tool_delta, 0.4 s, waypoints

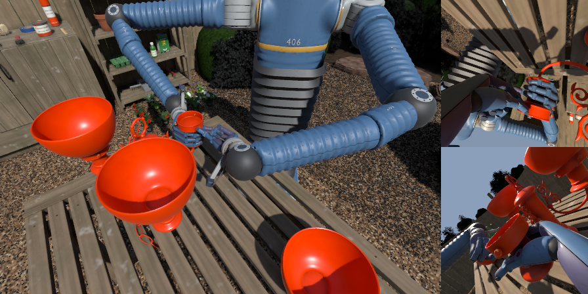R -79 496 565, 83 0 -56, -56 -1 -83, 29, tips 15 3 144, 23 51 142, 6 43 138, -11 56 139. L -69 448 537, -73 -7 68, -49 -63 -59, 0, tips 23 -34 144, 24 -48 140, 5 -31 68, -8 -29 61. Camera 651, -2 70 71, 100 3 0

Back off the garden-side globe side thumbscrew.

R500500502500500501485t501513501i499489496m500500500r500495499 L499500504500499500521t499525501i498488498m500500500
